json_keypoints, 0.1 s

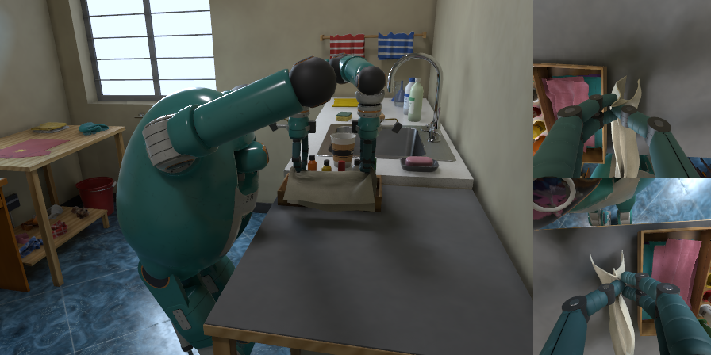R 260 78 141, -1 0 -100, -5 100 0, 0, tips 0 -5 142, 12 6 145, -12 7 145. L 445 85 145, 0 1 -100, 4 -100 -1, 0, tips 0 -5 142, 12 -15 146, -12 -12 143. Base. Camera 508 -1005 524, -28 89 -35, 96 29 -4
{"right": {"points": [261.1, 78.6, 261.2, 260.8, 68.4, 141.2, 259.9, 88.4, 141.1], "thumb": [0.0, -5.5, 142.5], "index": [11.5, 6.3, 144.7], "middle": [-11.5, 6.6, 144.9]}, "left": {"points": [444.8, 84.4, 264.9, 445.6, 75.4, 144.8, 444.7, 95.4, 144.9], "thumb": [0.0, -5.3, 142.0], "index": [11.5, -14.6, 146.2], "middle": [-11.5, -12.1, 143.1]}, "base": [0.0, 0.0, 0.000]}

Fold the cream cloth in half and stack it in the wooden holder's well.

{"right": {"points": [257.8, 85.6, 254.1, 257.6, 75.5, 134.2, 256.7, 95.5, 134.1], "thumb": [0.0, 8.8, 134.7], "index": [11.5, -5.7, 138.7], "middle": [-11.5, -4.7, 139.0]}, "left": {"points": [442.1, 91.8, 257.2, 442.8, 82.8, 137.1, 441.9, 102.7, 137.3], "thumb": [0.0, -18.2, 133.6], "index": [11.5, 2.9, 139.2], "middle": [-11.5, -8.1, 141.7]}, "base": [0.0, -0.1, 0.000]}
